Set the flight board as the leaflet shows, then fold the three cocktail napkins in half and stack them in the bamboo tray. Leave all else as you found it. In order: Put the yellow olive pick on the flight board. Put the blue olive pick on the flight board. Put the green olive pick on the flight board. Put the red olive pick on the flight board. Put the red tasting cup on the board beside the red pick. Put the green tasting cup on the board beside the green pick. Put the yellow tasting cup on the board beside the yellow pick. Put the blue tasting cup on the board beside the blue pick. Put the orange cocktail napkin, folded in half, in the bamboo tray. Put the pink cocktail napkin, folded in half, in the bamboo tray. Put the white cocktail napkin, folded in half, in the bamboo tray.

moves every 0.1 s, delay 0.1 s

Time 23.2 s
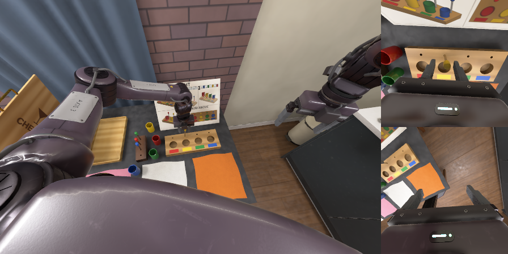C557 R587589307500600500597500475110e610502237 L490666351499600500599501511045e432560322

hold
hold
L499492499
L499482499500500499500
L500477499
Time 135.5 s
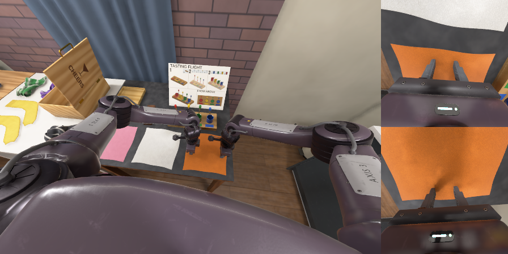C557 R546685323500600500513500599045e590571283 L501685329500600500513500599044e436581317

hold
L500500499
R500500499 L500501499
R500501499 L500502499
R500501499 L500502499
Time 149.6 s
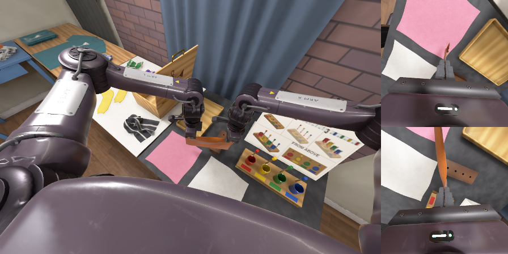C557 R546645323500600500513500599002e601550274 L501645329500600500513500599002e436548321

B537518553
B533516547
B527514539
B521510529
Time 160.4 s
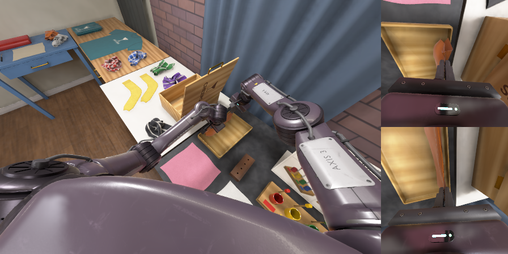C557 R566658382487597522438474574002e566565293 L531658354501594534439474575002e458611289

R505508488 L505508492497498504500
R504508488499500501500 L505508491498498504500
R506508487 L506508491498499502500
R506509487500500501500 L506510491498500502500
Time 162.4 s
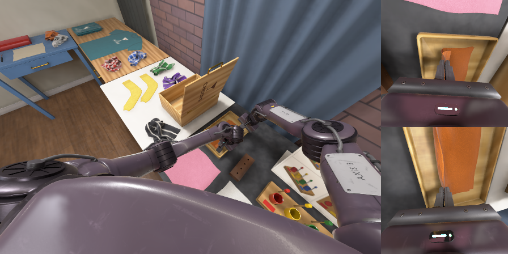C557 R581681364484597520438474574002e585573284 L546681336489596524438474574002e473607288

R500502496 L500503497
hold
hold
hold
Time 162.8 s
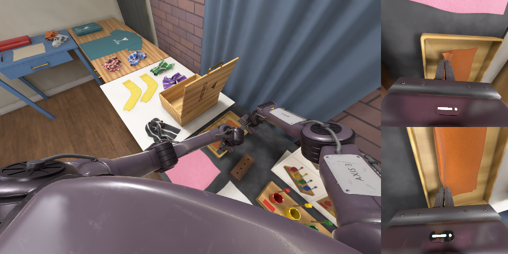C557 R582683363484597520438474574002e585574284 L547683335489596525438474574002e474607288

hold
hold
R499499498500500500520 L499500499500500500520
hold
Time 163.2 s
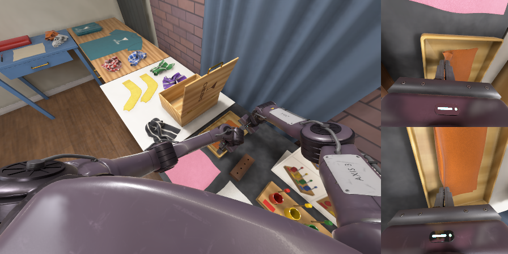C557 R582683363484597520438474574002e585574284 L546683335489596525438474574002e474607288

hold
hold
R498498498
hold
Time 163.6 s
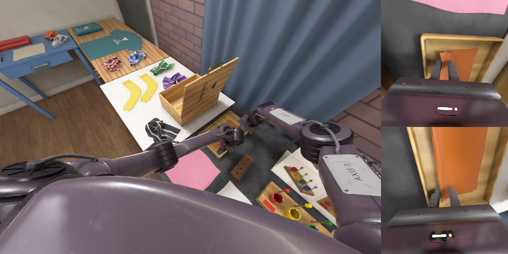C557 R581683363484597520438474574022e585574284 L546683334489596524438474574022e474607288

hold
hold
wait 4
Le505493506
hold
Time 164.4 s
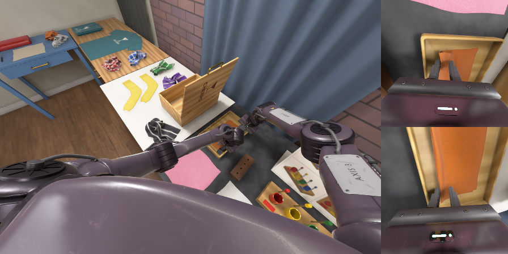C557 R581683363484597520438474574022e585574284 L546683334489596524438474574022e474607288

R500497497 L500497497
R501495496 L501496495
R503490494500501500500 L503491493
R505485491 L504486492501501499500
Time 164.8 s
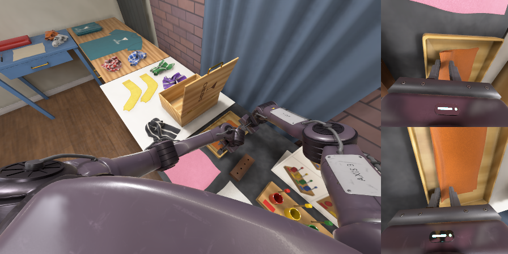C557 R582683362484597520438474574022e586573283 L547682334489596525439474574022e474606288

R504480492500500500500 L503481494502501497500
R501477494 L501479496503501496500
R499476498 L500477498503501495500
R498477499499500499500 L498477500502501495500
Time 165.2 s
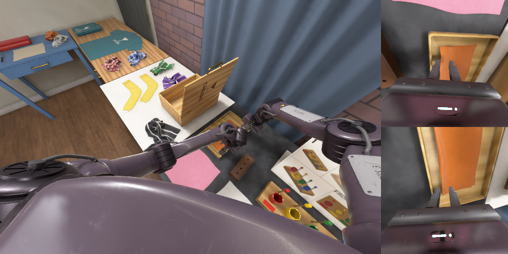C557 R584675360484597520439474575022e594567281 L549675331493596527439474575022e471608287

R497478500498500498500 L497479501501501495500
R496479502497500498500e491487509 L496481502500501496500
R496484502 L496484503500501497500
R497489502498500499500 L497489502500501497500
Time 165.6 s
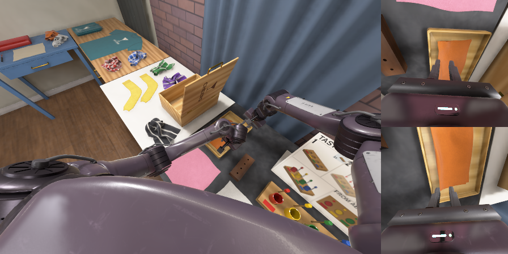C557 R583665361486597518438477575022e596560282 L548666332500596529438477575022e467611285

R498494499 L498494501
R499496499500500499500
R499499498
hold
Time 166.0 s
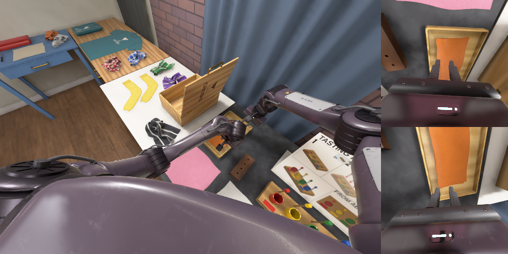C557 R583663361487598516438479576022e595558283 L548663333503596529438479576022e466612284

L498499499
hold
R498499499
R497498499
hold
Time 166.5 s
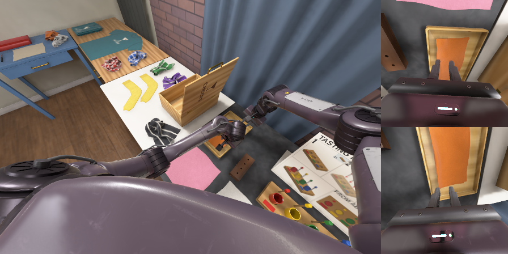C557 R582663361487598516438479576022e595558283 L548663333503596529438479576022e466612284

hold
hold
Le505495507
L499499499e507490512
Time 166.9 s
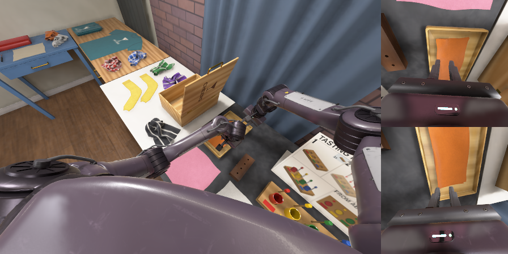C557 R582662361487598516438479576022e595558283 L548663333503596529438479576022e466612284

Le508487516
Le508484518
L499499499e507483520
R499499498 Le506480521
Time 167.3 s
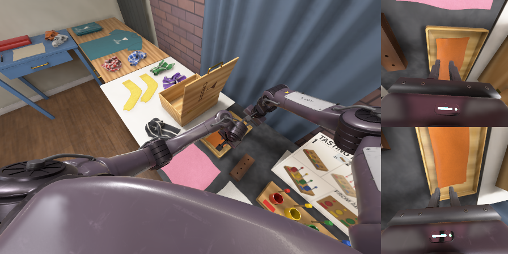C557 R582662361487598516438479576022e595558283 L548663333503596529438479576022e468607290

Le505478523
Le505476523
Le504475522
Le504473521
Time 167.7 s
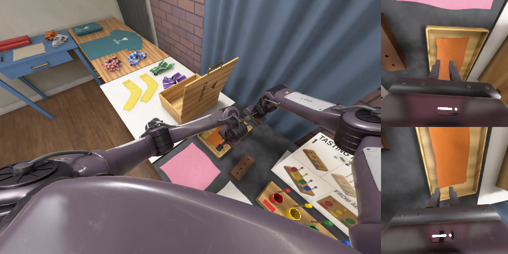C557 R582663361487598516438479576022e595558283 L548663333503596529438479576022e470599299

Le505472520
Le506472518
Le507472515
Le508471513
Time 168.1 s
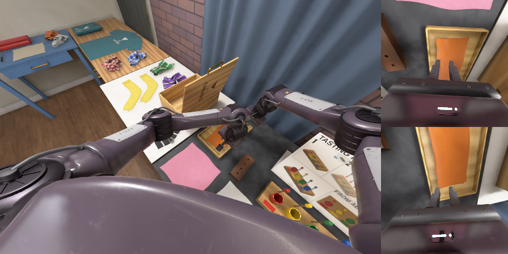C557 R582662361487598516438479576022e595558283 L548663333503596529438479576022e471587308

Le510470511
Le511470508
Le511470506
Le510478503
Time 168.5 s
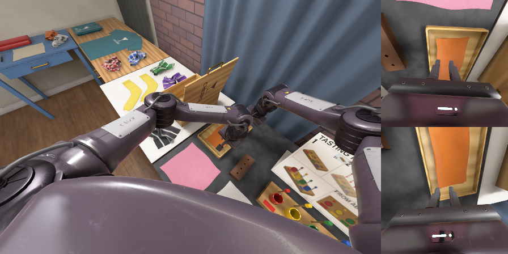C557 R582662361487598516438479576022e595558282 L548663333503596529438479576022e475574313

hold
hold
L498499499
hold
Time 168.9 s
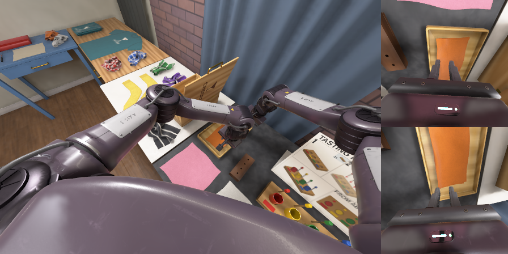C557 R582662361487598516438479576022e595558283 L548663333503596529438479576022e477568314

R498499498500500500523 L498499499500500500523
R496499496 L495498496499499500500
R492498493499500499500 L490497493498499500500
R485497488498500498500 L484497489497499500500
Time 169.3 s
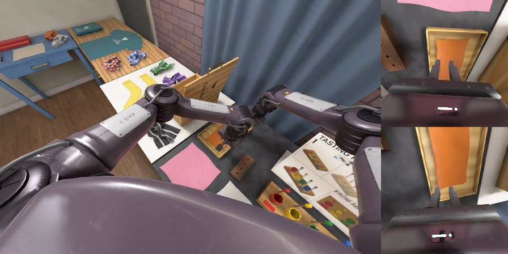C557 R581662360487598516438480576022e595558282 L546662332503596528437480575022e476568314

R478497484498500498500 L477497485496499500500
R472497481497500498500 L472498481495500500500
R468497478497500497500 L469498478494500500500e473498509
R467497477497499497500 L467498477494499501500e477490509
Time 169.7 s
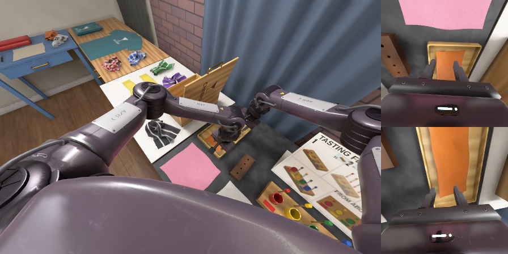C557 R571662354490599512437484576045e596556282 L536662325503598522437485576045e467569318

R468498476497500497500 L467498477494499501500e477490508
R468500476497500498500 L468499476494500501500
R467500476497500498500 L467500476495500501500
R466501475497500498500 L466502476495499501500
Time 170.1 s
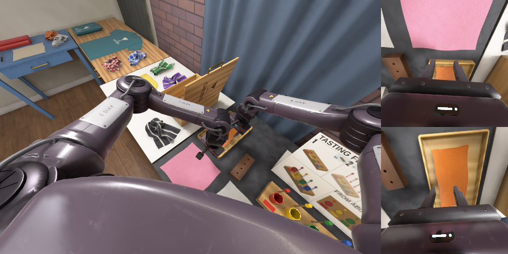C557 R557661344494600508437490577045e596555282 L522661315501599513437491577045e456566321

R466502475497500498500e487502508 L466502475494499500500
R466503475497500498500e484501509 L467503475495500500500
R467503476497500497500e484504508 L467504475495500501500
R468505475e484507508 L467505475496500501500
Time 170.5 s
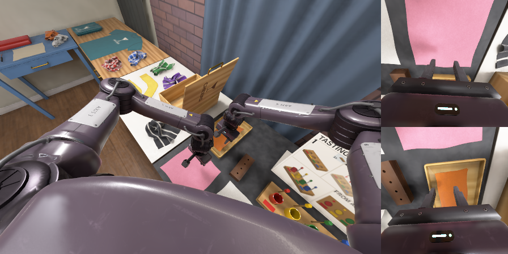C557 R543663333497600503436496577045e592556285 L508663304501600505436496577045e443568322

R469505476498500499500 L468505476496500500500
R471505478498500499500 L471506478497500500500
R472508478 L472508478
R473512480 L474512479499500501500e482504495
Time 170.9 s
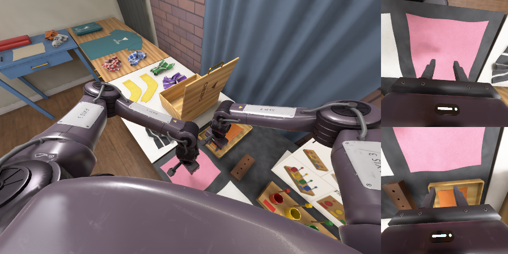C557 R529665323500600500436500577045e585559288 L494665294501600500436500577045e432570320

R476516480 L476517481e482508493
R481520484 L480520484e481514490
R485521487 L484520487
R489516491 L489516491
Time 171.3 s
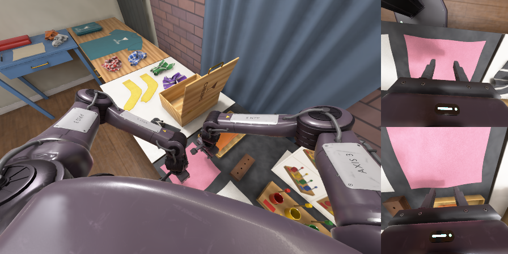C557 R519673316500600500436500577045e579565290 L484673287500600500436500577045e423574317

R494511494 L493511494
R498505496500500500500 L497506496
R500501498
hold
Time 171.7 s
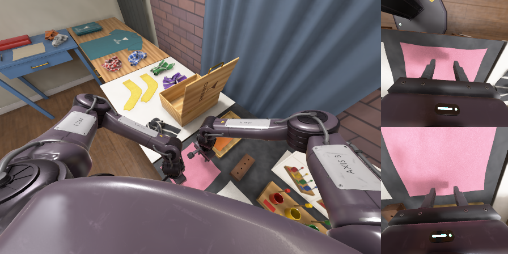C557 R517678314500600500436500577045e575569290 L482678285500600500436500577045e420577314

hold
hold
hold
R501499499 L501499499
R502499499 L502499499
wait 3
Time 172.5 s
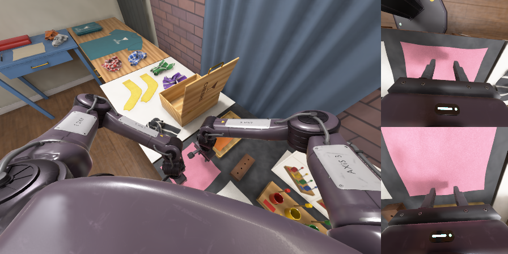C557 R517678314500600500436500577045e576569290 L482677285500600500436500577045e421577314

R501504499 L501505499
R501509500500500499500 L501510499
R500514500 L500514499
R500516499500499500500 L500515499501500499500
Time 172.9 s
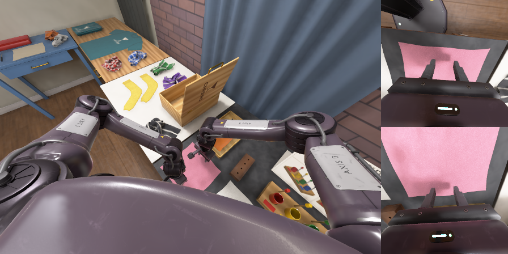C557 R517680314500600500436500577045e575570290 L482681285500600500436500577045e421578314

R501514499 L500514499
R500510499 L500510499500500500500
R500505499 L501505499
hold
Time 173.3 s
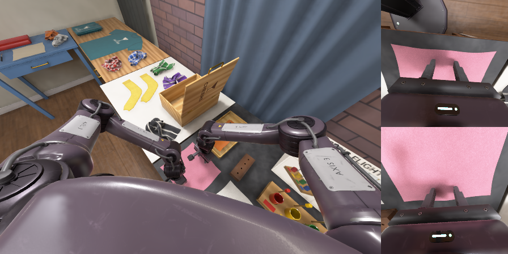C557 R517686314500600500436501577045e572574289 L482686285500600500436500577045e421581313

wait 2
L500500499
R501500499 L500501499
R501501499 L500502499
L500502499
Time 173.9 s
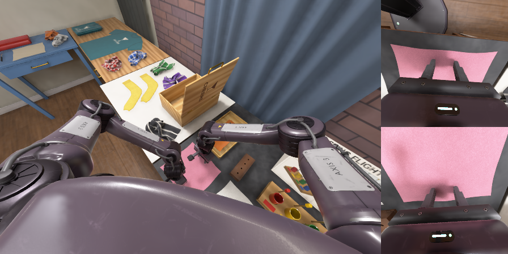C557 R517686314500600500436500577045e572574289 L482687285500600500436500577045e421581313

R500500499 L500502499
R500501499 L501502499
L501502499
R501501499
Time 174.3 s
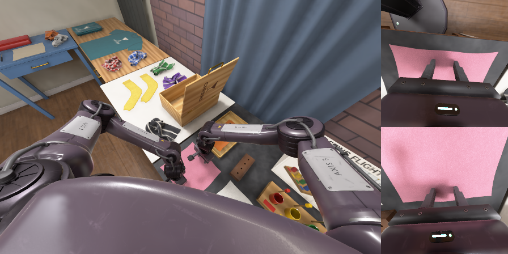C557 R517687314500600500436500577045e572575289 L482687285500600500436500577045e421582313

hold
R501501499
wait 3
R501502499
L501501499
hold
R501501499
L501502499
hold
hold
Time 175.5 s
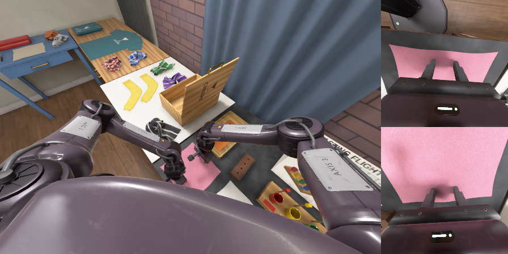C557 R517687315500600500436500577045e572575289 L482687286500600500436500577045e422582313

R501501499500500500497 L501502499500500500497
hold
R501502499 L501501499
hold
R501501499500500500497
L500502499500500500497
R501502498500500500497
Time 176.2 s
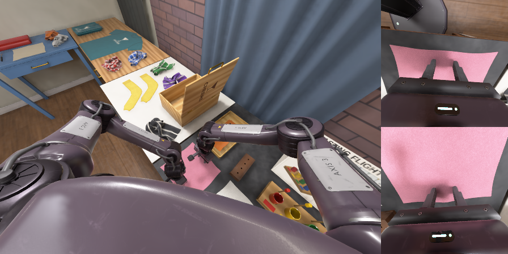C557 R517687315500600500436500577041e572575289 L482687285500600500436500577043e422582313

L500502499500500500497
R501502498500500500497
L500501499500500500497
R501501499500500500497
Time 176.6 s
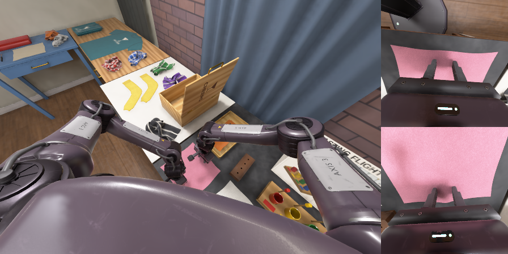C557 R517687315500600500436500577037e572575289 L482687286500600500436500577039e422582313

R501502499 L501502499501500500497
R501502499500500500497
L500502499500500500497
R501502499500500500497 L500502499
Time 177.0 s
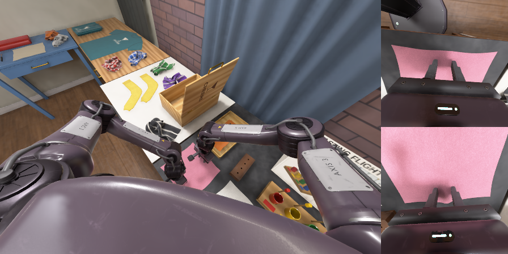C557 R517687315500600500436500577032e572575289 L482687286500600500436500577034e422582313

L500502499500500500497
R501502499500500500497
L500502499500500500497
R501501499500500500497
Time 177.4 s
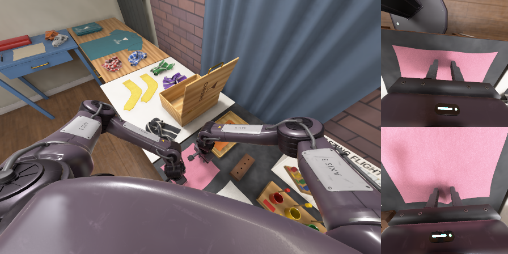C557 R517687315500600500436500577029e572575289 L482687285500600500436500577031e422582313

L500502499500500500497
R501502499500500500497
L500501499500499500497
R501502498500500500497
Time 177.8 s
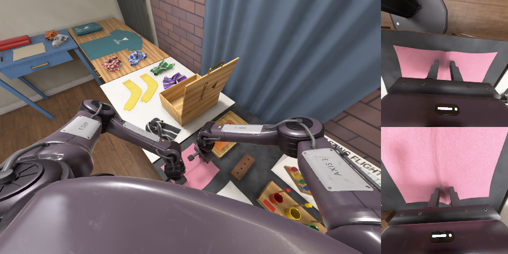C557 R517687315500600500436500577025e572575289 L482687285500600500436500577027e422582313

L500502499500500500497
R501502499500500500497
L500502499501500500497
R501501499500500500497
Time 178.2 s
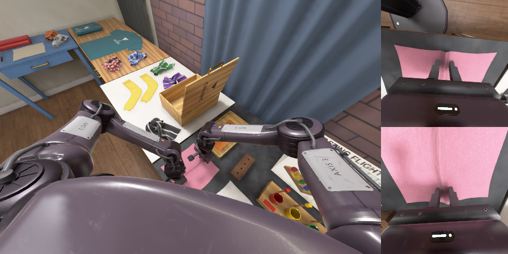C557 R517687315500600500436500577021e572575289 L482687286500600500436500577023e422582313

L500502499500500500497
R501502499500500500497
L500502499500500500497
R501502499500500500497
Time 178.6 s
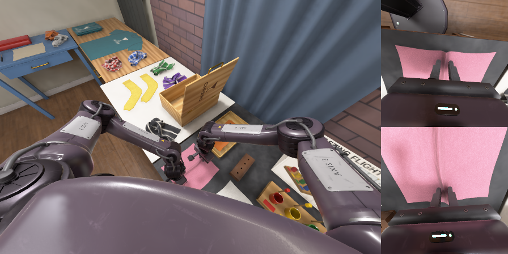C557 R517687315500600500436500576016e572575289 L482687285500600500436500577019e421582313

L500502499500500500497
R501502498500500500497
L500502499500500500497
R501502499500500500497
